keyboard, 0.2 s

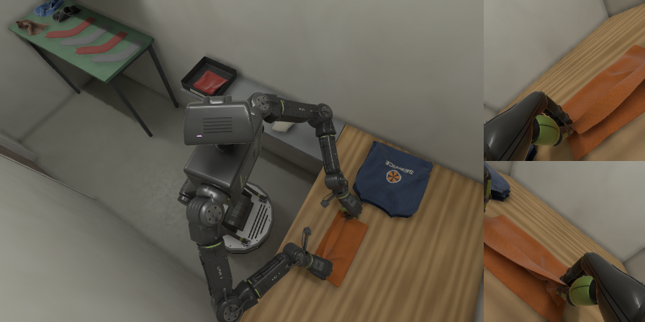R 293 1123 38, 23 97 -2, 88 -21 -41, 0, tips 16 41 125, 22 51 126, 5 47 126, -12 47 122, -28 49 109. L 438 1123 244, 13 98 -16, -73 21 65, 0, tips 16 -41 125, 22 -54 127, 4 -52 125, -13 -47 122, -27 -49 109. Base. Camera 1170, -4 90 43, 100 4 0

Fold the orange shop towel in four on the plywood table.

R> a3 f3 w1 L> a3 f4 w2 k1
